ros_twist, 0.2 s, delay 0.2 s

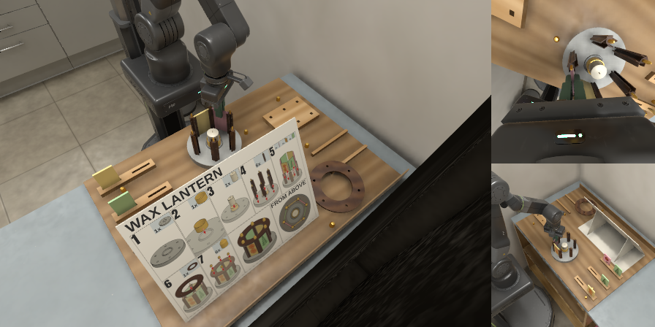R 411 -15 117, 0 0 -100, 50 -86 0, 4. Base. Camera 944 -339 760, -44 35 -83, 61 79 1

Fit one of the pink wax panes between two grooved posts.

twist: {linear: {x: 0.002, y: 0.000, z: -0.003}, angular: {x: 0.00, y: 0.00, z: -0.04}}
gripper: {position: 0.020}
cmd_vel: {linear: {x: 0.000, y: 0.000}, angular: {z: 0.00}}
